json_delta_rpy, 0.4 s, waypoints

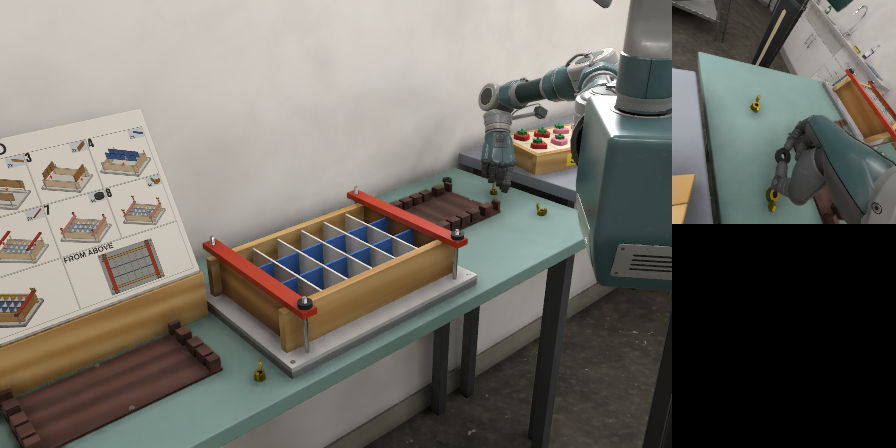R 183 -645 6, 0 0 -100, -7 100 0, 9, tips 18 30 106, 18 63 108, 6 45 64, -10 41 58, -22 42 52. Base. Camera 275 926 660, 18 -88 -43, -98 -19 -3

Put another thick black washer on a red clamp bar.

{"arm": {"position": {"x": 119.1, "y": 75.8, "z": 64.9}, "rotation": {"roll": -0.2, "pitch": -0.2, "yaw": -17.4}, "grip": 0.00, "thumb": {"thumb_x": -0.3, "thumb_y": 2.0, "thumb_z": -1.3}, "index": {"index_x": 0.6, "index_y": -4.3, "index_z": -1.4}, "middle": {"middle_x": 0.0, "middle_y": -0.4, "middle_z": 0.3}, "ring": {"ring_x": -0.1, "ring_y": -0.2, "ring_z": 0.2}, "little": {"little_x": 0.3, "little_y": 0.0, "little_z": -0.1}}, "base": {"forward": 0.0, "left": -0.1, "turn_left": 0.0}}
